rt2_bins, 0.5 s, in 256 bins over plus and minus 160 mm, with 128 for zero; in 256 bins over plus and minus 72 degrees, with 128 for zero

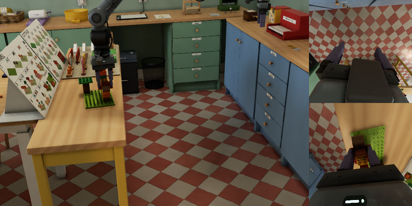R -267 -612 851, 0 0 -100, -94 -34 0, 42. L 495 170 946, 0 0 -100, 0 -100 0, 94. Base. Camera 155 -2036 1389, -13 91 -40, 99 13 -4

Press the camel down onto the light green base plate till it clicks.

0 128 128 124 128 128 128 140 128 128 128 128 128 128 0 128 128 128
